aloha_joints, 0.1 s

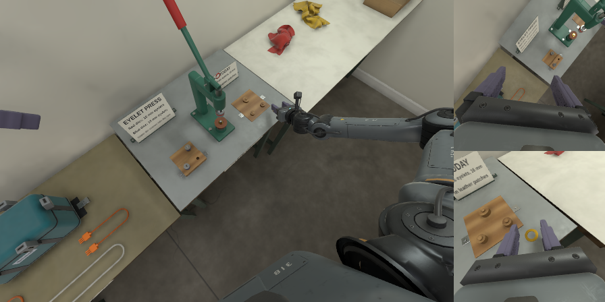R joints 43 75 -90 98 13 -34 -87, 534 -495 44, 80 -20 -57, -24 -97 0, 45. L joints 136 45 -117 91 -70 33 -85, 571 249 470, 29 -31 -91, -72 -69 1, 94. Torso joints 463. Base. Camera 209 -27 750, 32 -18 -93, -48 -88 0
[2.377, 0.788, -2.039, 1.583, -1.216, 0.568, -1.485, 1.00, 0.752, 1.312, -1.568, 1.718, 0.235, -0.598, -1.523, 0.48, 0.463, 0.000, 0.000, 0.000]

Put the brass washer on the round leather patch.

[2.377, 0.788, -2.039, 1.583, -1.216, 0.568, -1.485, 1.00, 0.751, 1.309, -1.567, 1.714, 0.234, -0.597, -1.523, 0.48, 0.463, 0.000, 0.000, 0.000]
